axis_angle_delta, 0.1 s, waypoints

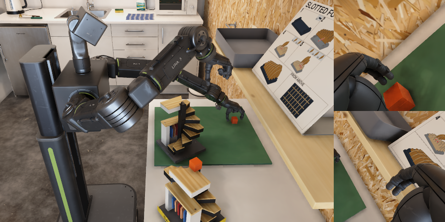R 551 -202 1180, 13 6 -99, 90 42 14, 60, tips 12 3 104, 19 76 105, 5 75 105, -8 33 55, -18 33 50. L 772 142 784, 21 0 -98, -98 3 -21, 59, tips 13 -3 105, 20 -74 105, 5 -75 105, -8 -34 55, -18 -33 50. Base. Camera 318 -1010 1561, 6 85 -53, 100 -7 1

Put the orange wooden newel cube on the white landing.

right position: 0.0 0.0 0.0; gripper: 6.1; thumb: 0.0 -0.2 0.0; index: 0.0 0.0 0.0; middle: 0.0 0.0 0.0; ring: 0.0 0.0 0.0; little: 0.0 0.0 0.0
left position: -0.1 0.0 -0.5; rotation: 0.48 -0.32 0.82 0.1; gripper: 5.1; thumb: 0.0 -0.4 0.0; index: 0.0 0.5 0.0; middle: 0.0 0.5 0.0; ring: 0.0 0.0 0.0; little: 0.0 0.0 0.0
base: 0.0 0.0 0.0
